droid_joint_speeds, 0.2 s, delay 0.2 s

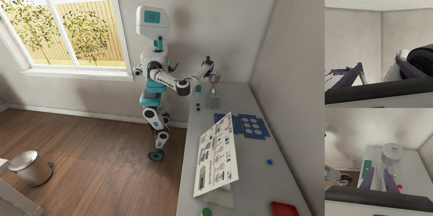R joints 84 49 -75 105 -73 60 -25, 493 -55 243, 16 68 -71, 97 -22 0, 36. L joints -59 -8 20 137 -22 85 -50, 179 189 328, 43 -46 77, -79 22 58, 128. Torso joints 379. Base. Camera 233 -1278 823, -10 79 -60, 99 8 -6

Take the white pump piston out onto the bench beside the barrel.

[0.12, -0.06, 0.03, -0.54, 0.13, 0.22, -0.24, 0.72, 0.00, 0.00, 0.00, 0.01, 0.00, 0.00, 0.00, 0.00, -0.003, 0.000, 0.000, 0.00]
